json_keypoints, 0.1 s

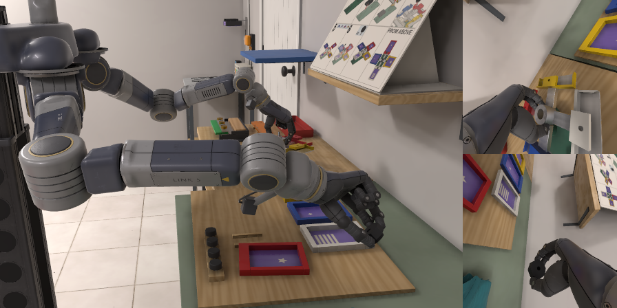R 628 -521 163, 62 -35 -71, 60 79 13, 31, tips 15 23 124, 24 69 125, 6 69 125, -10 43 56, -22 42 51. L 669 260 100, 6 24 -97, -97 26 0, 30, tips 15 -24 124, 24 -71 126, 7 -66 125, -10 -42 56, -22 -42 51. Base. Camera 309 -1153 517, 13 94 -31, 99 -14 -2
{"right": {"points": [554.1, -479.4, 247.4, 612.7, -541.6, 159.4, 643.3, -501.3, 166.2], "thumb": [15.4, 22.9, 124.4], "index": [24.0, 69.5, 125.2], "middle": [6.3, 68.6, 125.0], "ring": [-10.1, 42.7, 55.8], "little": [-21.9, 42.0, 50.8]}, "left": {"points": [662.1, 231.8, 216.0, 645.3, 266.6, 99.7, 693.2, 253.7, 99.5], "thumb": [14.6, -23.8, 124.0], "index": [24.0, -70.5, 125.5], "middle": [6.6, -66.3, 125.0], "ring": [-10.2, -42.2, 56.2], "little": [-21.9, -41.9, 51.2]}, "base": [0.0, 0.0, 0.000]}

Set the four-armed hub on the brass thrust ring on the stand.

{"right": {"points": [553.8, -479.6, 247.4, 616.8, -536.0, 160.4, 638.6, -507.3, 165.1], "thumb": [16.8, 35.5, 121.5], "index": [23.0, 62.5, 123.6], "middle": [6.2, 63.7, 123.4], "ring": [-10.6, 42.0, 56.2], "little": [-21.5, 42.0, 50.9]}, "left": {"points": [662.1, 231.0, 241.4, 652.3, 263.9, 125.1, 686.1, 254.8, 124.9], "thumb": [16.3, -45.5, 118.0], "index": [22.2, -58.1, 122.4], "middle": [5.8, -56.4, 120.7], "ring": [-10.8, -42.6, 55.6], "little": [-21.2, -41.0, 52.0]}, "base": [0.0, 0.1, 0.000]}
